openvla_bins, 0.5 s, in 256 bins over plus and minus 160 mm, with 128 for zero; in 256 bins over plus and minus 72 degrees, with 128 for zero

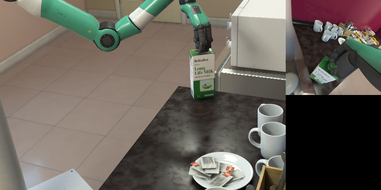R 226 -189 1695, 10 87 48, 25 45 -86, 16, tips 16 40 152, 35 76 154, 9 76 154. Camera 895, -9 -87 -49

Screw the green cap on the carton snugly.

128 122 125 128 128 128 40 122 115 131 130 135 130 128 135 130
